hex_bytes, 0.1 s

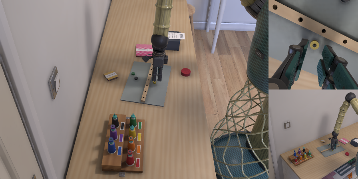R 127 1022 1260, -1 100 0, 5 0 100, 28. Base. Camera 1080, 0 67 75, 100 0 0

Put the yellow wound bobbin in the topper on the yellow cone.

80180480B800800800BF0800800800
